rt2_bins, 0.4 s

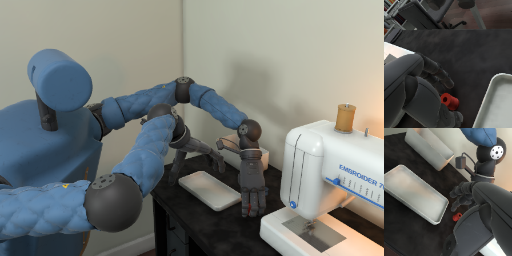R 493 123 142, 0 -1 -100, 64 77 -1, 96, tips 17 -26 116, 30 119 116, 6 120 117, -19 119 113. L 640 175 24, 0 2 -100, -26 97 2, 42, tips 17 -17 124, 26 -76 125, 6 -76 124, -15 -76 121. Camera 684 -707 628, -21 90 -38, 97 22 -1

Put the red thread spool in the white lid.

0 128 128 128 128 128 128 0 128 128 128 128 128 128 128 128 128 128 128 128 128 129 125 128 128 128 160 128 124 128 128 131 128 128 131 128 128 132 128
